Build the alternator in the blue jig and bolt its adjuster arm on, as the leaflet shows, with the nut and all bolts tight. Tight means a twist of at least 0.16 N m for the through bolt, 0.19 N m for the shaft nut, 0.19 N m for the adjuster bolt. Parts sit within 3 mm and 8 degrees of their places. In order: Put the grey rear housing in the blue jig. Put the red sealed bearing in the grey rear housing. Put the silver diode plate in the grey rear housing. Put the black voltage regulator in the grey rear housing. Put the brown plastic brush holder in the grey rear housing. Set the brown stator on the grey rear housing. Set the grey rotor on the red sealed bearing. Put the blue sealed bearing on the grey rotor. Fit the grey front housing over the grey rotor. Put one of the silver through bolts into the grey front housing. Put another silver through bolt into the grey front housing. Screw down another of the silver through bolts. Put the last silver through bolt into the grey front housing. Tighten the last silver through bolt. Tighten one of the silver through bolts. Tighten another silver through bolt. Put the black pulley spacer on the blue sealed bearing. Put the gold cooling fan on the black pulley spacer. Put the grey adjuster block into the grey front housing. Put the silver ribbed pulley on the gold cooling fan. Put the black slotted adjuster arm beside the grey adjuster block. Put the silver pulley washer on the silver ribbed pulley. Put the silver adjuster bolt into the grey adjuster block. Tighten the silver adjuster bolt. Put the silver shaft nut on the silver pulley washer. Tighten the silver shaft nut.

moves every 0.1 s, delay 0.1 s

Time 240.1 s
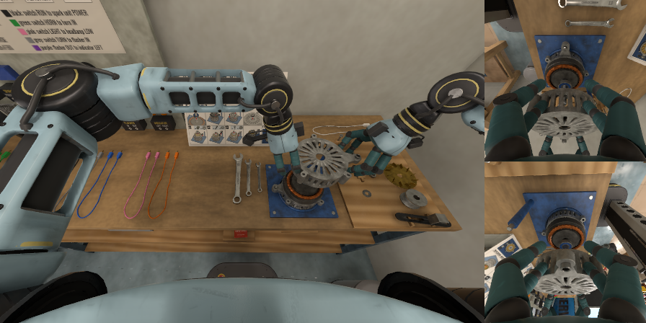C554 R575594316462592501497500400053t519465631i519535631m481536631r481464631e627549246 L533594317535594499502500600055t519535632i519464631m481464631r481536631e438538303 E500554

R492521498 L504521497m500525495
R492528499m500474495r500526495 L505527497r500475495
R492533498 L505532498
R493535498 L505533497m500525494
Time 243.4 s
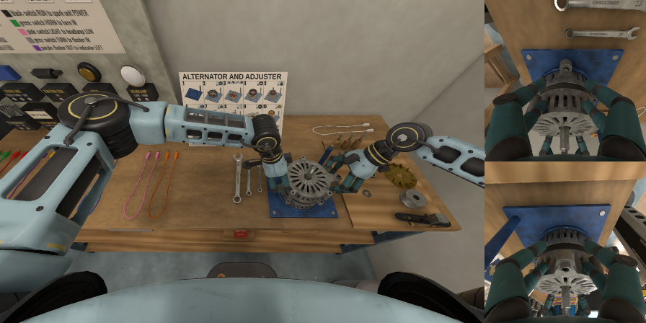C553 R575620316461592501497500400053t519465631i519535631m481536631r481464631e627553247 L532620318535594499502500600055t519535632i519464631m481464631r481536631e440551304 E500554

hold
R493499499m500470492
L504498497
R494499499 L503498497
R496499499 L502498498r500470493
R497499498 L501498498m500529493
R498499498 L500498498
R498499498 L499499498
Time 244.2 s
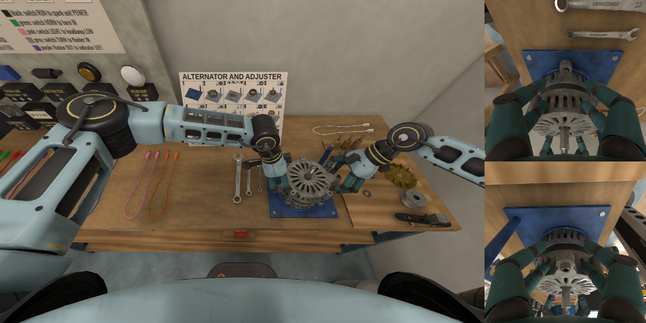C554 R575620316461592501497500400053t519465631i519535631m481532631r481468631e627553247 L532620317535594500502500600055t519535632i519464631m481467631r481533631e439550304 E500554

R498499499m500476494r500524493 L499499498
R498499499 L499499498m500522494r500476493
R497499499m500483496r500517495 L500498498m500518495r500480494
R498499499m500485496r500515495 L500498498m500515496r500484495
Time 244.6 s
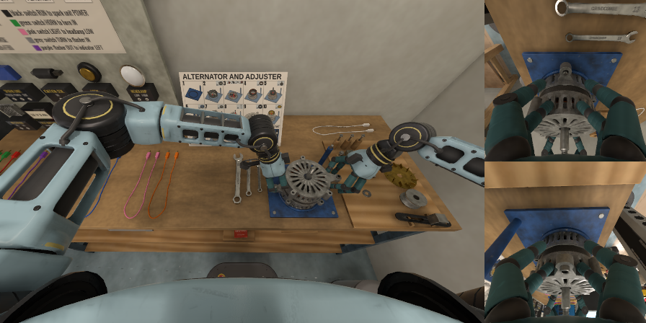C553 R577620316461592501497500400053t519465631i519535631m481525630r481474630e627553247 L531620318535594500502500600055t519535632i519464631m481475630r481525630e438550304 E500554

R498499499m500491498r500509497 L500498498m500506499r500494498
R499499498m500494499r500507498 L499499498m500500501r500500499
R501499498m500496499r500504499 L498499498m500495502r500505502
R503499498m500499500r500502500 L496499498m500491502r500509502
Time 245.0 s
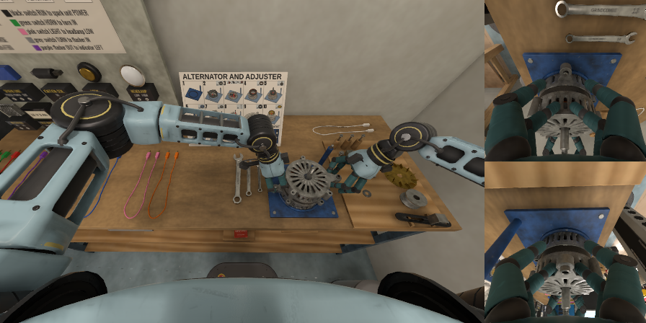C554 R577620316461592501498500400053t519465631i519535631m481522629r481478629e627553246 L530620317535594500502500600055t519535632i519464631m481485628r481515627e437550304 E500554

R504499499m500502500r500499500 L495499498m500487503r500514504
R504499499m500504501r500497501 L495499499m500485502r500516503
Rm500508501r500494501 L496499499m500487502r500513502
Rm500511501r500490501
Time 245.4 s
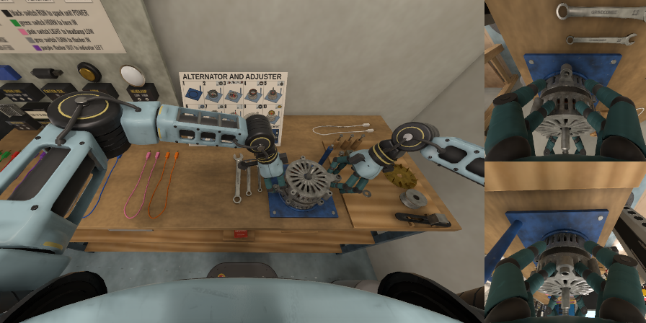C553 R578620316460592501498500400053t519465631i519535631m481523630r481477629e627552246 L529620317535593500502500600055t519535632i519464631m481474631r481526630e436550304 E500554

Rm500510501r500490501 Lm500495500
Rr500492501 Lr500502500
hold
Rm500502500
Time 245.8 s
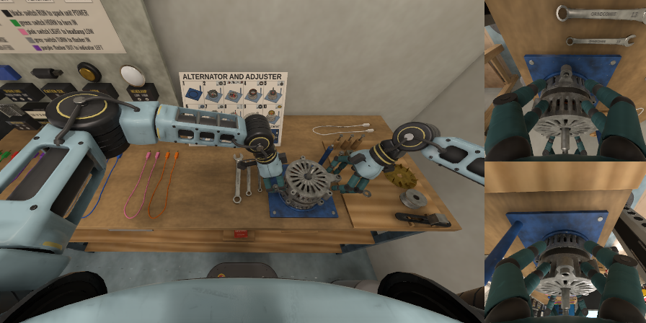C553 R578620316460592501498500400053t519465631i519535631m481533631r481467631e627552246 L529620317535593499502500600055t519535632i519464631m481465631r481534631e436550304 E500554

hold
R498499499 L498500499
R497499499 L497500499
hold
hold
